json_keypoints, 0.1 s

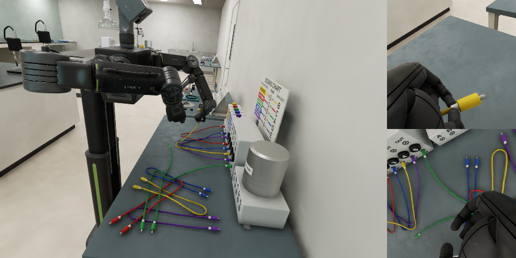R 324 -250 367, -24 92 -32, 42 -19 -89, 10, tips 14 23 90, 15 56 92, 5 37 63, -8 34 55, -18 33 50. L 435 397 71, 26 32 -91, 92 -36 14, 0, tips 15 -31 90, 16 -44 92, 5 -37 53, -9 -36 47, -18 -35 43. Base. Camera 405 -978 628, -1 91 -41, 99 6 9
{"right": {"points": [353.1, -359.9, 404.8, 318.0, -246.7, 380.4, 330.9, -252.6, 353.6], "thumb": [14.2, 23.3, 90.2], "index": [14.5, 55.8, 91.7], "middle": [5.4, 36.5, 62.7], "ring": [-8.3, 33.9, 55.2], "little": [-18.1, 32.7, 49.7]}, "left": {"points": [403.9, 358.5, 180.5, 444.6, 393.6, 72.8, 426.2, 400.7, 70.0], "thumb": [14.7, -31.0, 90.4], "index": [15.7, -44.3, 92.1], "middle": [5.1, -37.4, 52.7], "ring": [-8.9, -35.8, 46.8], "little": [-18.3, -34.8, 43.0]}, "base": [0.0, 0.0, 0.000]}

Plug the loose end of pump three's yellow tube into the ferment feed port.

{"right": {"points": [353.1, -359.8, 404.9, 318.0, -246.6, 380.4, 330.9, -252.6, 353.5], "thumb": [14.2, 23.2, 90.2], "index": [14.0, 55.9, 91.7], "middle": [5.4, 36.5, 62.8], "ring": [-8.3, 33.9, 55.0], "little": [-17.6, 32.8, 49.8]}, "left": {"points": [428.4, 426.3, 174.4, 475.2, 455.4, 67.3, 458.0, 465.0, 64.3], "thumb": [16.4, -43.2, 83.6], "index": [18.0, -32.9, 84.7], "middle": [5.1, -37.5, 52.7], "ring": [-8.6, -35.7, 46.8], "little": [-17.7, -34.0, 43.6]}}
